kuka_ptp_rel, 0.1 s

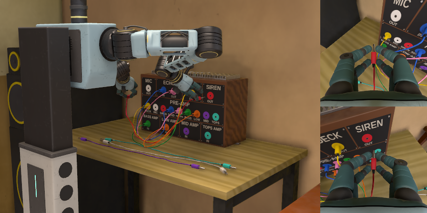R joints 97 58 -118 134 20 -77 -159, 506 -211 248, 81 -13 -58, -24 -96 -11, 6, tips 19 -11 131, 19 11 131, -19 13 131, -19 -13 131. L joints 100 21 -121 126 48 -106 -127, 443 147 228, 67 47 -58, 57 -82 0, 6, tips 19 11 131, 19 -11 131, -19 -13 132, -19 13 132. Torso joints 782. Base. Camera -915 -1268 511, 73 66 -18, 67 -75 0

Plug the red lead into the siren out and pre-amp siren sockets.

R: PTP_REL {A1 0.57, A2 1.51, A3 -0.21, A4 -1.63, A5 0.61, A6 5.57, A7 -2.87}
R: GRIP(6.2)
R: SET_middle({middle_x 0.0, middle_y -1.1, middle_z -1.1})
L: PTP_REL {A1 1.22, A2 1.51, A3 -1.47, A4 -0.29, A5 -3.10, A6 4.68, A7 -3.40}
L: GRIP(6.5)
L: SET_ring({ring_x 0.0, ring_y -1.0, ring_z -0.5})
